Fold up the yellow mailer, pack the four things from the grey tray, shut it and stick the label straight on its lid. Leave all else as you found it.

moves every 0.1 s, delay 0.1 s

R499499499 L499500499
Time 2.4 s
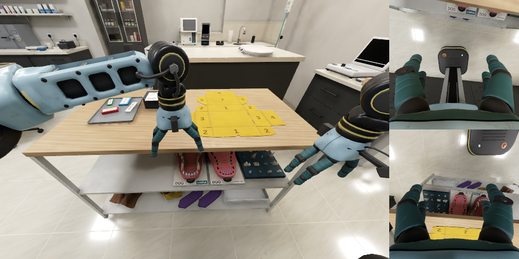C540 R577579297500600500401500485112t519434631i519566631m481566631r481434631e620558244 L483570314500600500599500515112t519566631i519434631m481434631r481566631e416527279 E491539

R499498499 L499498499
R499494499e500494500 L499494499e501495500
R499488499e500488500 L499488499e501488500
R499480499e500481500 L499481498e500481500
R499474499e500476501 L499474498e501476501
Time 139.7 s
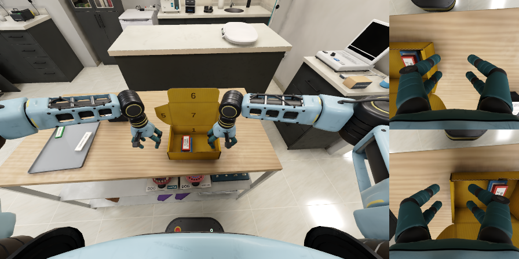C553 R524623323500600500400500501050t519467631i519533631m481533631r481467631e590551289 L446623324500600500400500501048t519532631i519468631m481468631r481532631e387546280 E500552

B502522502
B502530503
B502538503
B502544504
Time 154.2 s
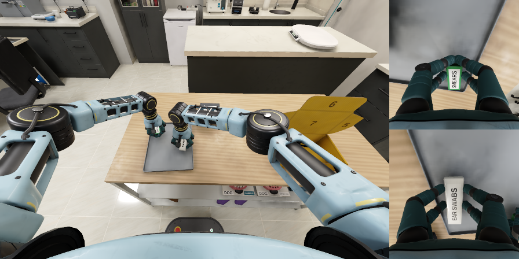C553 R481647337500600500401500512028t519478630i519522631m481522631r481478631e541568296 L445646354500600500403500476000t519508629i519495628m481479631r481522631e409560294 E500552

Lt500497499i500504498m500510498r500490498
Lt500491496i500513493m500518494r500482494
Lt500488494i500517490m500523491r500477491
Lt500493497i500510495m500516495r500484495
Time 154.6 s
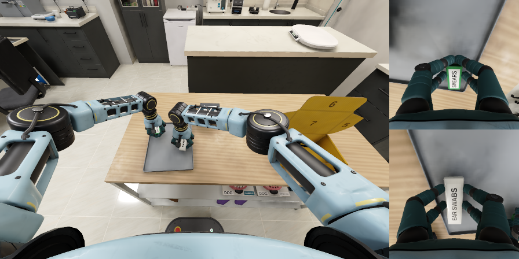C553 R481647337500600500401500512028t519478630i519522631m481522631r481478631e541568296 L445646354500600500403500476000t519507629i519496628m481479631r481522631e409560294 E500552

Lt500501500i500500501m500506498r500494498
Lt500502501i500497501m500503499r500497499
Lt500502501
Li500499500m500505499r500495499
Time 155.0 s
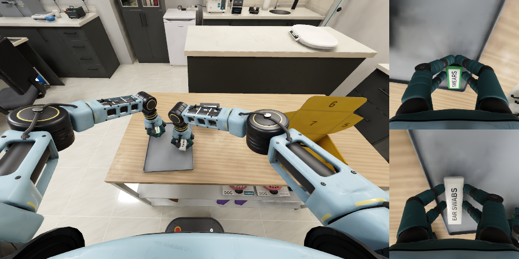C553 R481647337500600500401500512028t519478630i519522631m481522631r481478631e541568296 L445646354500600500403500476000t519509630i519494629m481478631r481523631e409560294 E500552

Lt500494497i500509496m500514496r500486496
Lt500488494i500518491m500522492r500478492
hold
Lt500496499i500506498m500511497r500489497
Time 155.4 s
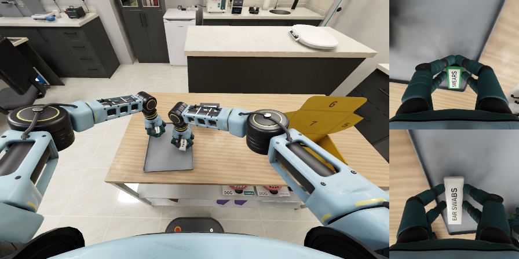C553 R481647337500600500401500512028t519478630i519522631m481522631r481478631e541568296 L445646354500600500403500476000t519507629i519496628m481479631r481522631e409560294 E500552

Lt500501501i500498501m500503499r500497499
Lt500502501i500498501
Li500498500r500496499
Lt500499500i500500499m500505499r500495499
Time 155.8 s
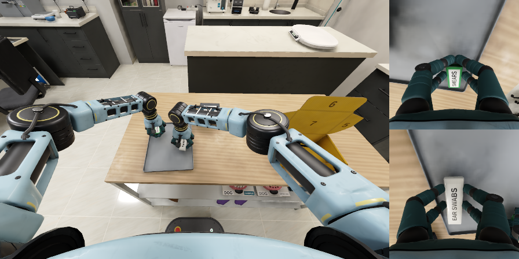C553 R481647337500600500401500512028t519478630i519522631m481522631r481478631e541568296 L445646354500600500403500476000t519509630i519494629m481478631r481523631e409560294 E500552

Lt500493497i500509495m500514495r500486496
Lt500487494i500517491m500522492r500478492
Lt500489494
Lt500496499i500506498m500511497r500489497
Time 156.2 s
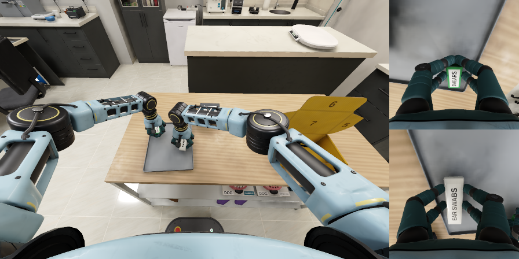C553 R481647337500600500401500512028t519478630i519522631m481522631r481478631e541568296 L445646354500600500403500476000t519507629i519496628m481479631r481522631e409560294 E500552

Lt500502501i500498501m500503499r500497499
hold
Lr500496499
Li500501500m500505499r500495499
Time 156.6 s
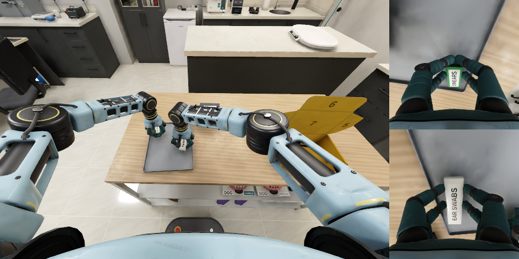C553 R481647337500600500401500512028t519478630i519522631m481522631r481478631e541568296 L445646354500600500403500476000t519509630i519494629m481478631r481523631e409560294 E500552

Lt500494497i500509496m500514496r500486496
Lt500488494i500517491m500522492r500478492
Lt500489494i500515491
Lt500497498i500505497m500511496r500489496
Lt500502501i500497501m500503499r500497499
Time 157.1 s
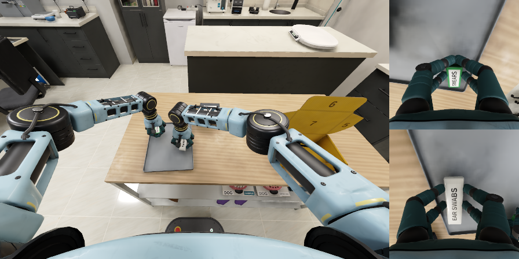C553 R481647337500600500401500512028t519478630i519522631m481522631r481478631e541568296 L445646354500600500403500476000t519507629i519496628m481479631r481522631e409560294 E500552

Lt500502501
Lr500496499
Lt500498499i500503499m500509498r500491498
R502494498 L501500499t500491496i500512494m500517494r500483494
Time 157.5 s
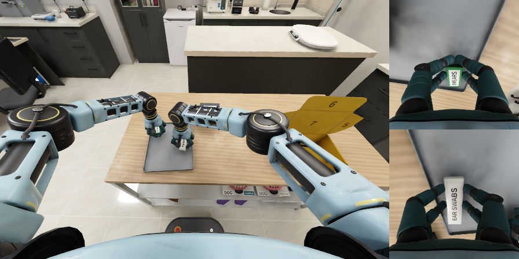C553 R481647337500600500401500512028t519478630i519522631m481522631r481478631e541568296 L445646354500600500403500476000t519509630i519494629m481478631r481523631e409560294 E500552

R506475497 L501504499t500488494i500518490m500523491r500477491
R512455495 L500509500t500492497i500512494m500517494r500482494
R522443492 L500513500t500499500i500501499m500507498r500493498
R532444488500499500500e544470508 L500513500t500503501i500497501m500503499r500497499
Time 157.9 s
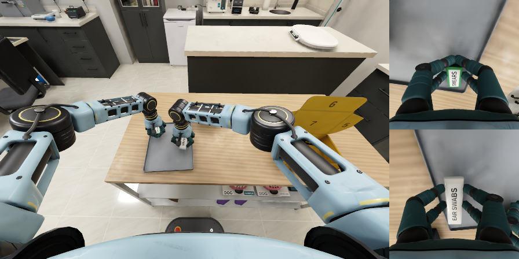C553 R483641337500600500401500512028t519478630i519522631m481522631r481478631e545565297 L445647354500600500403500476000t519507629i519496628m481479631r481522630e409561294 E500552

R546458484500497500500e555475503 L501509499t500508502i500491502m500501500r500499500
R557473480499495500500e562481497 L500505500t500517502i500481503m500496500r500503500
R565486478499494500500e568487490 L499501504t500520501i500477502m500494500r500505500
R568493477499494500500e565492485 L498500509t500517500m500493500r500505500
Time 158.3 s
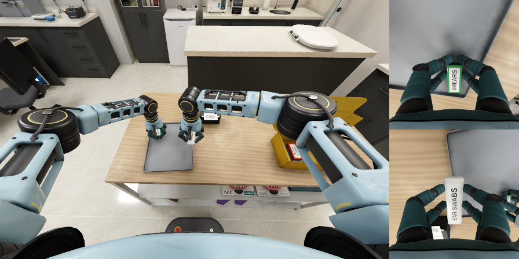C553 R495626333500600501400500509028t519478630i519522631m481522631r481478631e563556299 L445651355500600500403500476011t519515631i519488630m481478631r481524631e411563294 E500552

R568496477499494500500i500477491e564494479 L497500512t500513500i500489500
R563496478499495499500e558494476 L497500513i500493500
R545497483499496499500 Lt500501500i500497500
L499500504t500496499i500505499m500505499r500495499
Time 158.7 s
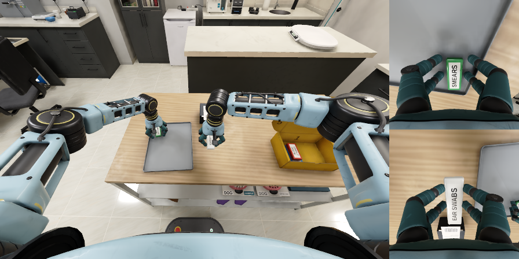C553 R516624326499600501400499502028t519478630i519522631m481522631r481478631e584553292 L444651358500600500403500476046t519533631i519470631m481471631r481528631e413565295 E500552

Lt500490498i500515497m500514497r500487497
Lt500485497i500523494m500522494r500479494
R500500499 Lt500485497i500523493m500521493r500479493
hold
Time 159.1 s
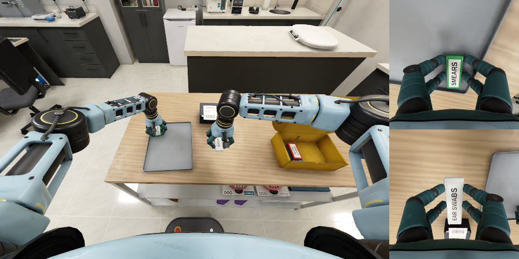C553 R522623323500600501400500500028t519478630i519522631m481522631r481478631e589552289 L444651360500600500403500476028t519524629i519480629m481479629r481522629e415565295 E500552

hold
L500498498m500518494
L500491498
L501481497
L502467495
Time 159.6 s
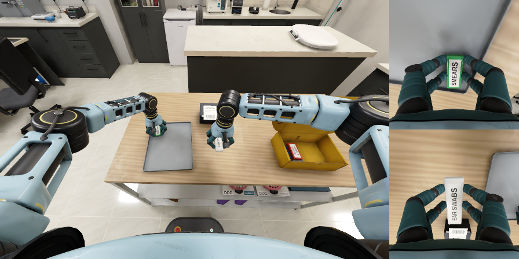C553 R522623323500600500400500500028t519478630i519522631m481522631r481478631e589552289 L444650360500600500403500476027t519523629i519480629m481479630r481522629e414564295 E500552

L505456492
L508445486500501500500e482470497
L515442477500502500500e480466494
L524451464499506500500
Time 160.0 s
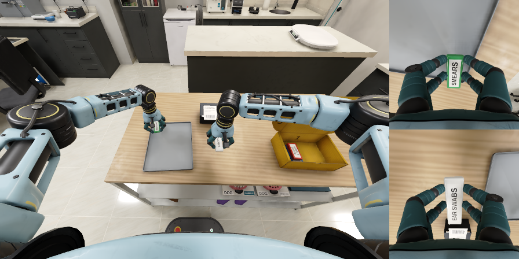C553 R522623323500600500400500500028t519478630i519522631m481522631r481478631e589552289 L445638358500600500403500476027t519523629i519480629m481479630r481522629e409558294 E500552

L532466451499510500500
L537481442499513500500
L540489438499514500500
L541494436499514500500e497492498
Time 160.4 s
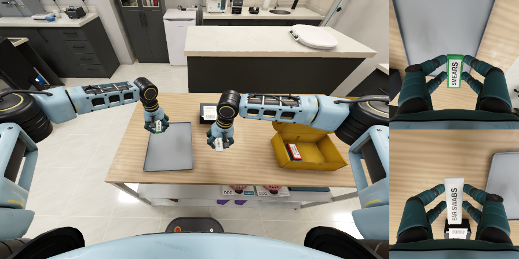C553 R522623323500600500400500500028t519478630i519522631m481522631r481478631e589552290 L454625344500600501401500485027t519523629i519480629m481479630r481522629e402549291 E500552

L539495440499513500500e502494501
L527497457499509500500e504494502
hold
hold
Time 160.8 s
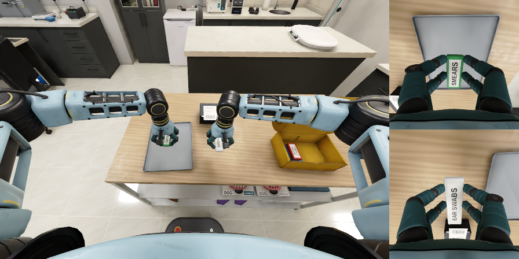C553 R522624323500600500400500500028t519478630i519522631m481522631r481478631e589552290 L466623326499600501400499499027t519523629i519480629m481479630r481522629e401547291 E500552

L502500497
hold
hold
hold
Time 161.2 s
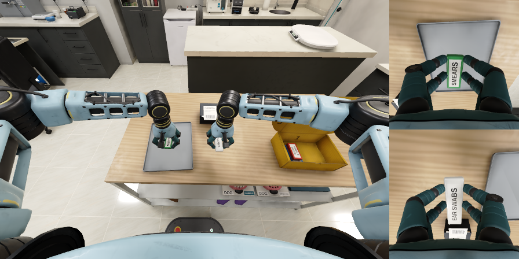C553 R522623323500600500400500500028t519478630i519522631m481522631r481478631e589552289 L467623324499600500400499501027t519523629i519480629m481479630r481522629e401546291 E500552

hold
R500499499
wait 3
B499496500
B499489499
B498480499
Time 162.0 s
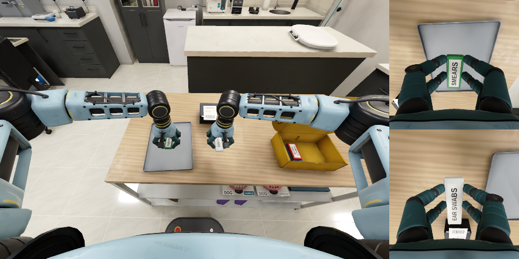C553 R522623323500600500400500500028t519478630i519522631m481522631r481478631e590552289 L467623324500600500400500501027t519523629i519480629m481479630r481522629e402547291 E500552

B497472498
B495465498
B495458498
B494452498
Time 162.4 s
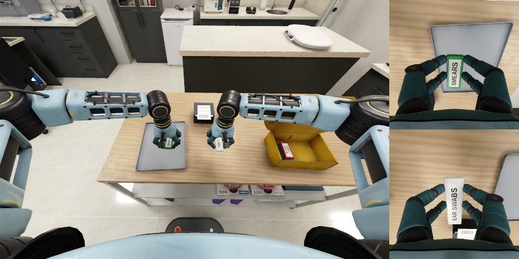C553 R523623323500600500400500500028t519478630i519522631m481522631r481478631e590552289 L468623324500600500400500501027t519523629i519480629m481479630r481522629e402547291 E500552

B494446497
B493441497
B492437496
B491434496
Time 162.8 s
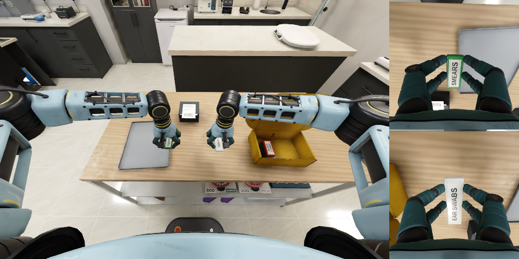C553 R522623323500600500400500500028t519478630i519522631m481522631r481478631e590552290 L467623324500600500400500501027t519523629i519480629m481479630r481522630e402547291 E500552

R501499498 B491431496
B492429496
B492429496
B491429496
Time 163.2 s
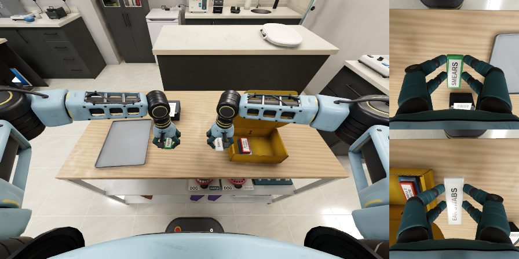C553 R522623323500600500400500500028t519478630i519522631m481522631r481478631e589552290 L467623324500600500400500501027t519523629i519480629m481479630r481522629e402547291 E500552

B491430496
B492431496
B492435497
B492438497
